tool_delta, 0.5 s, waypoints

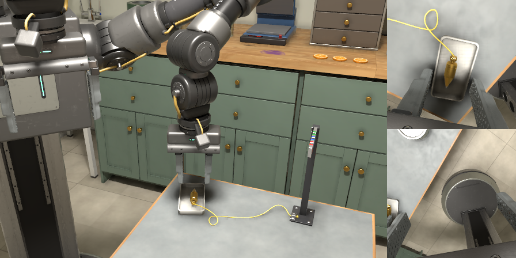R -210 245 544, 0 100 0, -92 0 -40, 110. L 1 481 742, 0 100 0, -100 0 4, 49. Camera 555, 0 44 90, 100 0 0

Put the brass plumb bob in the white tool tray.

R500500500 L510491432500499500521
